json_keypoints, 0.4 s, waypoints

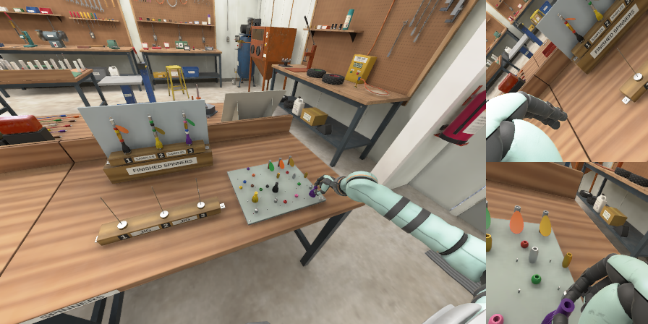R 458 -480 56, 27 32 -91, 77 -64 0, 4, tips 15 26 90, 16 48 92, 5 38 53. L 308 400 318, 0 0 -100, -100 0 0, 81, tips 13 10 103, 18 -89 104, 3 -90 105. Base. Head -20 32. Camera 152 -31 550, 72 -29 -63, -34 -94 5
{"right": {"points": [425.6, -519.2, 164.6, 449.0, -472.6, 55.9, 467.3, -487.9, 55.9], "thumb": [14.9, 26.3, 90.3], "index": [15.5, 47.8, 91.7], "middle": [5.4, 37.8, 53.2]}, "left": {"points": [307.8, 400.1, 438.3, 257.2, 400.1, 318.4, 357.8, 400.0, 318.2], "thumb": [12.7, 10.3, 103.3], "index": [17.8, -89.0, 104.3], "middle": [3.5, -89.5, 105.3]}, "base": [0.0, 0.0, 0.000], "head": [-0.352, 0.551]}

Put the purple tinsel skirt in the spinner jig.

{"right": {"points": [443.2, -465.3, 221.1, 462.3, -418.4, 111.9, 478.9, -429.4, 111.9], "thumb": [15.5, 31.2, 88.3], "index": [16.3, 43.2, 89.5], "middle": [5.4, 37.3, 53.9]}, "left": {"points": [307.6, 400.4, 438.3, 257.1, 400.3, 318.3, 357.7, 400.2, 318.2]}, "base": [-0.1, 0.0, 0.000]}
